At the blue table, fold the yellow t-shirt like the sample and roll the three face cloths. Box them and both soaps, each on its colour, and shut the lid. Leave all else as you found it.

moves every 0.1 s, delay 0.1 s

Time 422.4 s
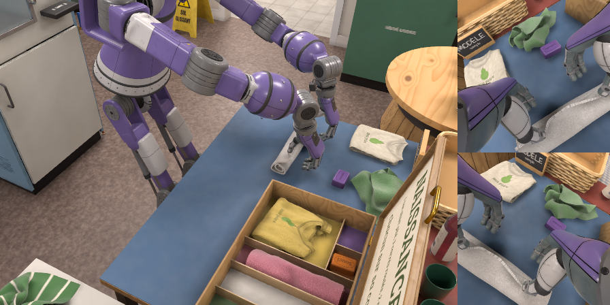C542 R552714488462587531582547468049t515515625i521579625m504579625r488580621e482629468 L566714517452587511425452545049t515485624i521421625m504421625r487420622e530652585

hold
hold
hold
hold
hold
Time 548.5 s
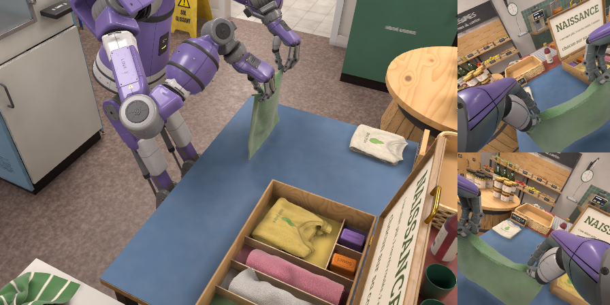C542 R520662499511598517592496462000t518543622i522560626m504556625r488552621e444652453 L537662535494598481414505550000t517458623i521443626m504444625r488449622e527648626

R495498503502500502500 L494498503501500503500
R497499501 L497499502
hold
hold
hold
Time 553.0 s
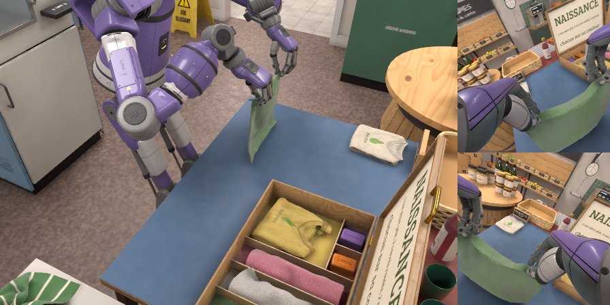C542 R519668499508598519593500462000t518543622i522560626m504556625r488552621e441654453 L536668536490598482414500550000t517458623i521443626m504444625r488449622e526650627

R511507495 L510507495500500499500
R513506493499500499500 L513506494500500498500e503499497
R514507493499500499500 L514507493e503499496
R513509494498500499500 L513509493500500498500e501501495
R513510494 L513510493e499503495
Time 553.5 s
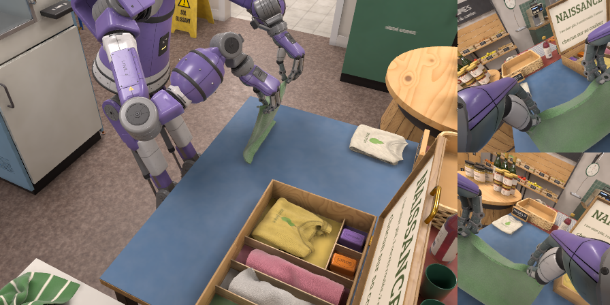C542 R525672497508598517593499462000t518543622i522560626m504556625r488552621e443654454 L542672533491598483414501550000t517458623i521443626m504444625r488449622e526651626

R512513494 L513513493500500498500e498504496
R512515493499500499500 L512516494
R513516493498500499500 L512516494501499499500
R513517494 L513516493501499499500
R514517493 L514516492
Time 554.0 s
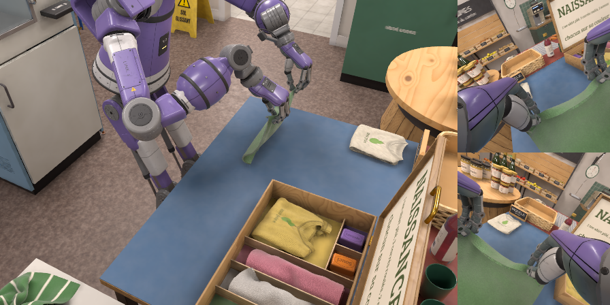C542 R531679493509598515593497463000t518543622i522560626m504556625r488552621e443656455 L549679530494598484413503550000t517458623i521443626m504444625r488449622e525653624

R514518493499501500500 L514518493500500499500
R515518492 L514518493
R515518493499500500500 L515518492500500499500
R515519492 L515519492
R514519492 L515520493t501480491i499515494m500507497
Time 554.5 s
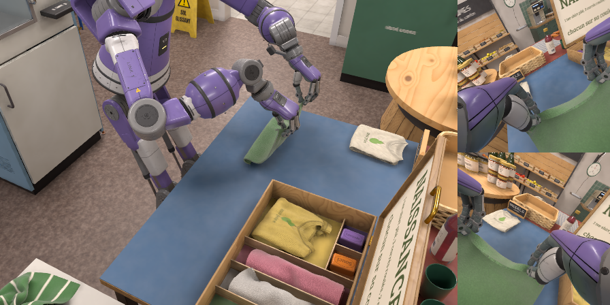C542 R540690489509599513593497462000t518543622i522560626m504556625r488552621e446659459 L558690525495599484413504550000t517458623i521443626m504444625r488449622e524656619

R514518493499500499500 L513519493500500499500
R513519494499500498500 L513519494500500498500t501483493i499514495m501506498
R513520493 L513520493
R512520493499500498500t500518492i498484494m501493498 L513519494499500498500m501506497r500501500
R512518494t499514494i498486495m500495498 L512518494t501482492
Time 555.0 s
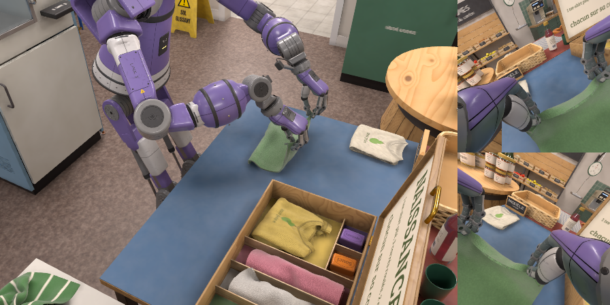C542 R546699486510599513593495463000t518543622i522560626m504556625r488552621e448661461 L564699522497599484414505550000t517459623i520443626m504445625r488450622e524658615

R509516496t500518492i499484494m500494497 L509515495499500499500
R507511497500500499500t500515494i500486495e503500502 L507511496499500499500i500514494
R504506497m501495498 L504506498
hold
R500500500r500499500
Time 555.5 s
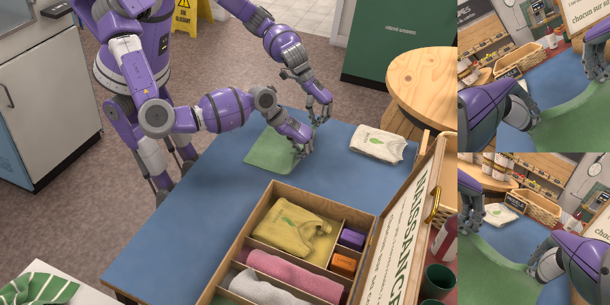C542 R550705484512599512593494463000t518543623i522559626m504556625r488552621e450662463 L568705520498599483414507550000t518458623i522443626m504445625r488450622e523660613

Lt500482493
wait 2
R502504499499500498500 L502505499499500498500
R505509497498500496500 L505509497498500496500
R508514496497500495500 L508514496497500495500e497504498
R510515495496500493500 L510515495497500493500
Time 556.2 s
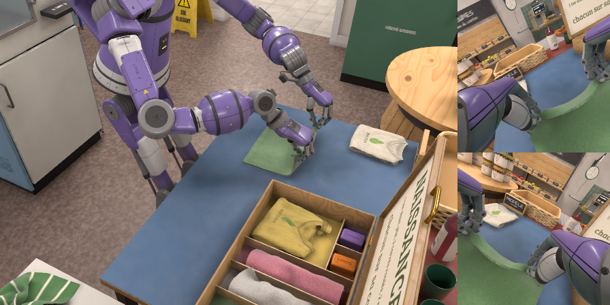C542 R552708483516598510592488463000t518543623i522560626m504556625r488551621e449663465 L570708519503598481414512550000t518458623i522442626m504445625r488450622e522661612

R510516496496501492500 L510516495496500492500
R508516496496501492500t500517492i498484494m500493497 L508516495496500492500t500481491i498516494m500507497
R507513496496500491500t500521490i498482493m500492496 L507513497496499492500t501477488i498519492m500508496
R505512497496500491500t499515494i499485495m500494498 L505511498496499491500t500483492i498515494m500506497
R504510498495501492500t500519491i499483493m501493496 L503510498496499491500
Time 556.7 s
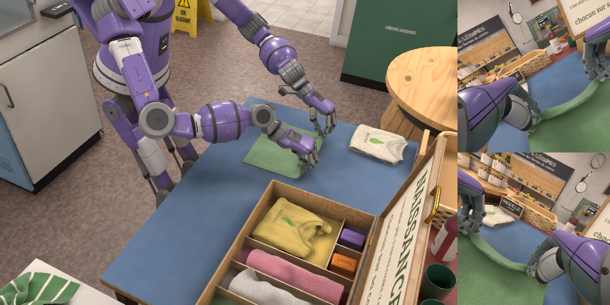C542 R557715481529596504590474464000t518544623i521560626m503555625r488551621e448667468 L574714517515596475416525548000t518457623i523442626m503446625r488450622e518665610

R503510499495501492500t500515493i499485494m501494497 L502510498496500491500t500481492i497516494m501505498
R502508499495501492500r500499500 L502509499496499491500t500483493i499515494
R501507500495500492500t500517492i498483494m501493497 L501508499497499491500
R500505500495500492500t499515493i498485494m501494497 L500505499497499492500t500481491i499517493m501506497
R500503501495501492500 L500503500496500492500t500482492i498516494
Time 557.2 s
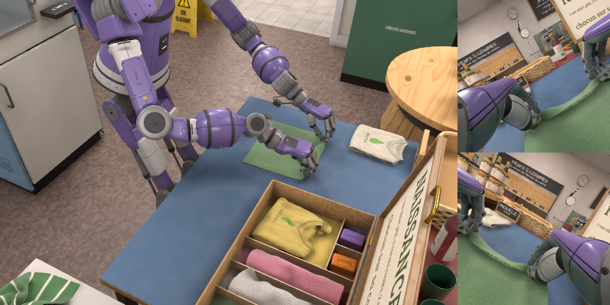C542 R558719480542591495585459466000t518544623i521560626m504555625r488550621e445673474 L576719516530591470421541546000t518457623i522442626m504446625r488450622e511672609

R499501501496501491500 L499501501495500492500t499483493m501505497
R497500502496500491500t500519491i499482493m500493497e490509511 L497500502495500492500t500481492i498517494m501506497
R496499502496500492500t500517493i499483494 L496499502495500492500t499484493i498516494
R495499501497500492500t500515494i500485495m500494498 L495499502495500492500t500480491i498519493m500507497
R495499502497500491500 L495499503495500492500i498518493e480511500
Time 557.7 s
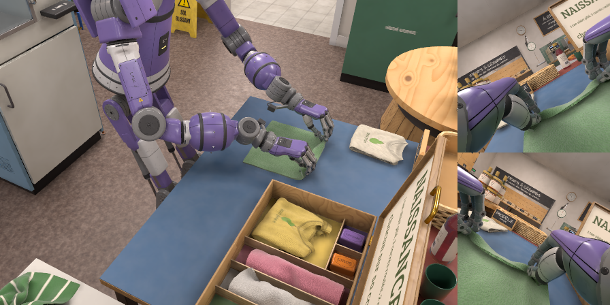C542 R558718481555583489577445469000t517544623i520559626m504555625r488550621e440678480 L575718517542583463428555542000t518456623i522441627m504445625r488450622e503677609

R495499503497500491500t501520491i499482493m501492496 L494498503495500492500t500479490i498519492
R495499503497500492500t500518492i499483493m501493496 L494499503495500492500t500483493i499516494m501506497
R494500503497500492500t500517493i499484494m501493497 L494500503496500493500t501479490i499519492m501507496
R493501503497500493500t500516493 L494501504496500494500t501475488i499522491m501509496e477510494
R492502503497500493500t500518492i498483494e491508520 L494501504496500494500t501476488i499521491m501508496e479508495
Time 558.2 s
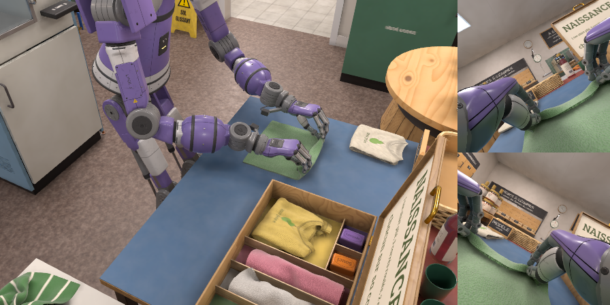C542 R555718482567573485568432472000t518544623i522559626m504555626r488550621e433685494 L572717518553572456437568536000t518456623i522441627m504445625r488450622e489684607

R493501503497500493500i498484494 L493502504496500494500t500481492i498518493m501507497r500501500e484505498
R493500504497500494500t500516493 L493501503496500494500t498483493i495516494m500505498e490503501
R494500503498500495500r500499500e494501500 L494501503497500495500e496501504
R495502503499499497500 L494502502e500499506
R496502502 L496501502i497518494e502499505
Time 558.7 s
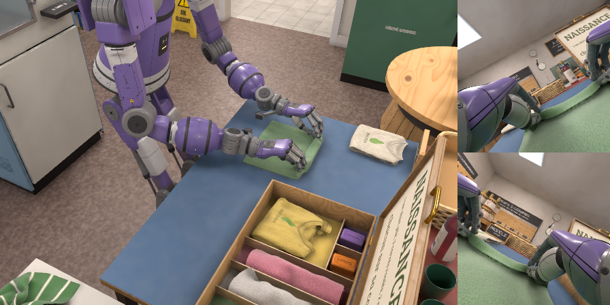C542 R552718484574565483561425475000t517543623i520559627m504555626r488549621e429686496 L569718520559565452443575533000t518456623i523441627m503448625r488451622e484686608

R498503501 L498502501e501499503
R499503501 Lm501505498r500501500
L500500500t500482492i498518493
hold
hold
R500500500501500502500 L500500500501501502500
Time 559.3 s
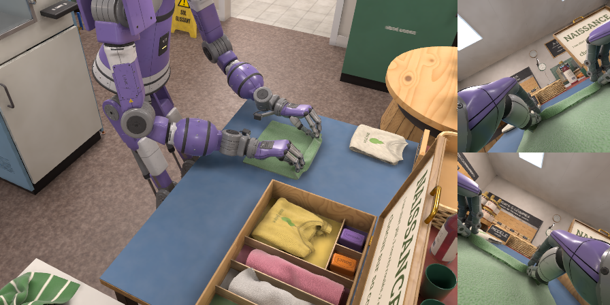C542 R551719484574565483561425475000t517543623i520559627m504555626r488549621e429686495 L569719520559565452443575533000t518456624i522442627m504448625r488452622e484685609

R500499499502500504500t500516493e499502506 L501500500502501503500
R499498499503500506500t499511495i500487495m500495497r500502500e498501503 L501499501503500505500t499487495i498514495m501503499r500498500e492502496
R500497499503500506500t498502499i501493497m500499499r500505500 L500498501503500507500t498497499i499508497m500499500r500495500
R501496500504499507500t498495501i501497499m500501500r500507500e500496484 L500495499503501508500t497505500i499503498m500496500r500492500
R501498500504499508500t497494501i500499499m500502500r500506500e502492473 L500498499504502508500
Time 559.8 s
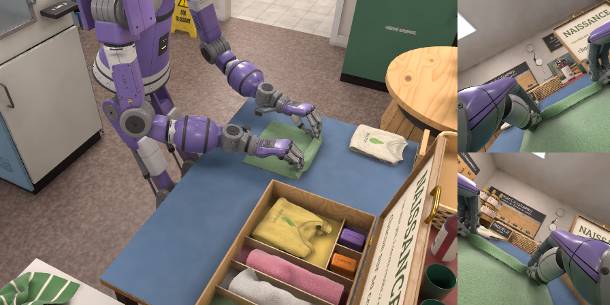C542 R551718484568572486567431472000t517542623i521557626m504555625r488552621e428686496 L568718520553572454437569536000t518457624i522441627m504448625r488449622e482686608

R500499500504499509500t497494501m500502500 L500500500505501509500t496507501i499503498m500495501r500495500
R499499500504499509500t498495501m500503500r500503501 L499500501505501509500t497506501i500500499m500495501r500497500
R499499500505498509500t500498500i500501500m500501500 L499499501505501509500i500499499
R499499500505498509500i500502500m500501500 L500499501505501509500t500501500i500498500m500499500r500498500
R500499500505499509500r500501500 L500499500504501509500
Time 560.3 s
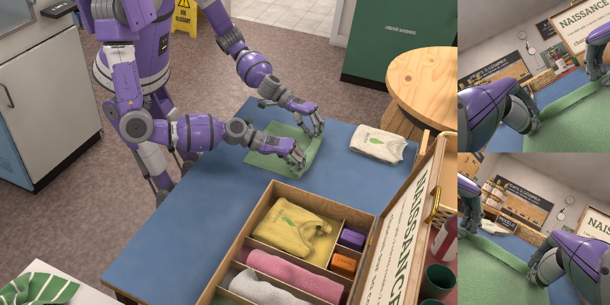C542 R550718484555583494578446469008t515535624i521558625m504558625r488558622e431679479 L568718521539583460428554543009t514466625i521443625m504441626r488442622e499678617

R500499501504499509500t500498500i500503500m500502500r500503500 L500499500504502509500t501501500i500497501m500499500r500497500
R499498500504499508500m500502500 L500498501504501508500
R499498500504500508500t500497500i500503500m500503500r500503500 L499498501505500507500t501502500i500497500m500498500
R499499500504500508500m500503500 L498499500505500507500t500502500i500497500m500497500r500498500
R500499501503500508500t500498500i500502500m500503500r500502500 L500498500504500507500i500498500m500498500
